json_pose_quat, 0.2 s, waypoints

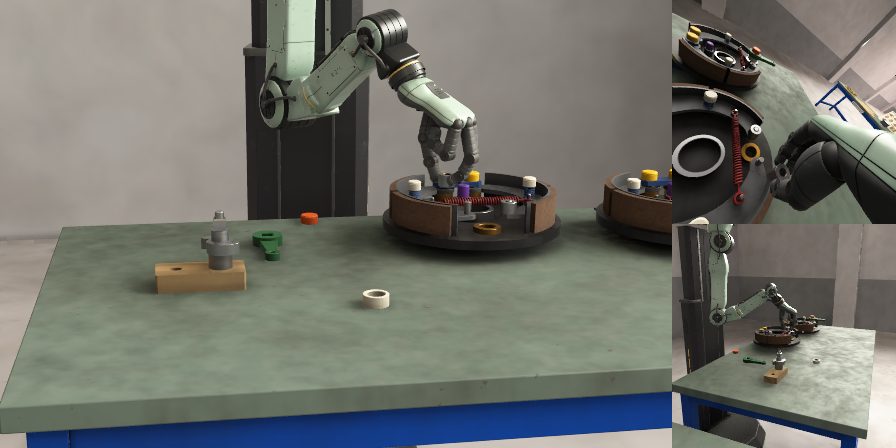R 338 274 967, 1 -2 -100, 48 88 -1, 18, tips 20 38 148, 31 76 150, 8 74 150, -13 52 67. Base. Camera 2111 190 1349, -96 -6 -26, -6 100 0
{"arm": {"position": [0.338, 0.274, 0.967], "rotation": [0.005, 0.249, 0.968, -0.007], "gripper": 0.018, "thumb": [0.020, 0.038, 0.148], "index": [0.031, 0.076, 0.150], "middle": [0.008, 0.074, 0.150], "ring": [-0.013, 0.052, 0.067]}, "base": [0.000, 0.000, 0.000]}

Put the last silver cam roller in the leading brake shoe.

{"arm": {"position": [0.326, 0.309, 0.957], "rotation": [0.003, 0.244, 0.970, -0.002], "gripper": 0.003, "thumb": [0.021, 0.057, 0.142], "index": [0.029, 0.065, 0.146], "middle": [0.008, 0.065, 0.146]}}
